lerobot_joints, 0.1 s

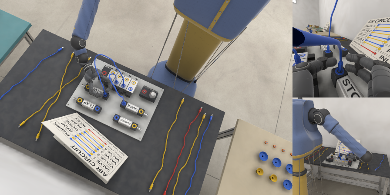R joints 12 53 -37 88 -32 37 114, 688 -262 82, 34 92 -18, 94 -33 6, 21, tips 0 -23 159, 15 21 160, -15 21 160. Torso joints 920. Base. Camera 959 81 1251, -32 -10 -94, -56 82 10
{"j1.pos": 11.7, "j2.pos": 52.5, "j3.pos": -37.2, "j4.pos": 87.9, "j5.pos": -32.2, "j6.pos": 37.5, "j7.pos": 113.7, "grip.pos": 14, "thumb_x.pos": 0.0, "thumb_y.pos": -22.8, "thumb_z.pos": 159.2, "index_x.pos": 15.2, "index_y.pos": 21.0, "index_z.pos": 159.8, "middle_x.pos": -15.2, "middle_y.pos": 20.7, "middle_z.pos": 159.9, "t1.pos": 920.5, "forward.pos": 0.0, "left.pos": 0.0, "turn_left.pos": 0.0}

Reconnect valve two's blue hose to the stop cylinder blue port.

{"j1.pos": 11.7, "j2.pos": 52.6, "j3.pos": -37.1, "j4.pos": 88.0, "j5.pos": -32.2, "j6.pos": 37.5, "j7.pos": 113.8, "grip.pos": 13, "thumb_x.pos": 0.0, "thumb_y.pos": -21.8, "thumb_z.pos": 158.2, "index_x.pos": 15.2, "index_y.pos": 20.8, "index_z.pos": 160.4, "middle_x.pos": -15.2, "middle_y.pos": 20.3, "middle_z.pos": 160.6, "t1.pos": 920.6, "forward.pos": 0.0, "left.pos": -0.1, "turn_left.pos": 0.0}
